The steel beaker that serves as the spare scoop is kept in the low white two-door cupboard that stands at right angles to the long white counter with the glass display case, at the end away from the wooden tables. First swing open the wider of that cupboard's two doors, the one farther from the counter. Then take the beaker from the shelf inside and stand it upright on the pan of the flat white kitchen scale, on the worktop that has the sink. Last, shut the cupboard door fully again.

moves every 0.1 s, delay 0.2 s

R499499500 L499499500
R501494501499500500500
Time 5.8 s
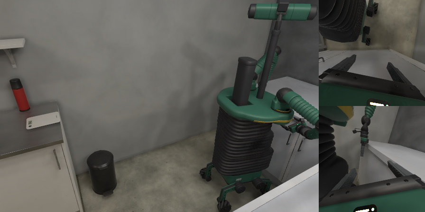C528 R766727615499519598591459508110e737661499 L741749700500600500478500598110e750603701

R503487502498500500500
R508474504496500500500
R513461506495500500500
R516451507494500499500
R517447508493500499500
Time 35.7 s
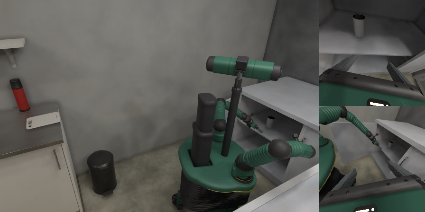C528 R711722531507553585592465514110e642655441 L752794685573565519525500403110e638707660

B558524507
B554523507
B548521506
L499497499500500500500 B541517505
B532513504
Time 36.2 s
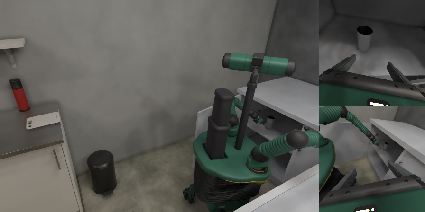C528 R740722551504553585592465517110e673655459 L777795706573565521527500404110e663707678

B521509502
hold
hold
hold
hold
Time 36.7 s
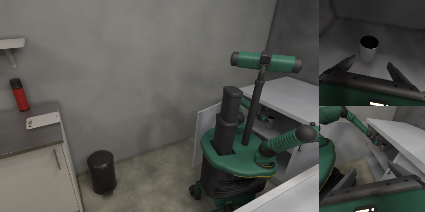C528 R754722561503553585592465518110e688655468 L789795717572566521528500404110e676706686

hold
hold
hold
hold
L502500502501499498500
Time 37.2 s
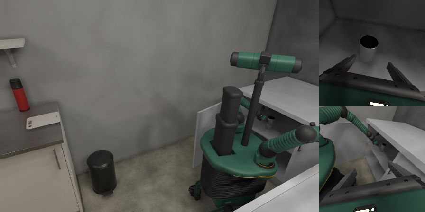C528 R753722561504553585592465518110e688655468 L789794716573565521528500404110e676707686

L504502506501498496500
L508505511502497494500
L512507515503497493500
L517509517503496493500
L521510517502497494500
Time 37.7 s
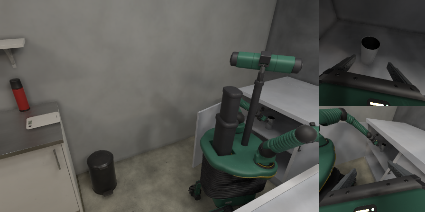C528 R753722561504553585592465518110e687655468 L790796718574563523530500405110e673715687

L524512514501498496500
L525511511501499498480
L524510508
L521507507
L515504505
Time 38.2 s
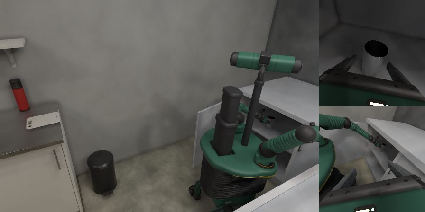C528 R753722561504553585592465518110e687655468 L801803727578555528534500406101e683728684

L510500503
L505498502
hold
hold
L500498499500500500460
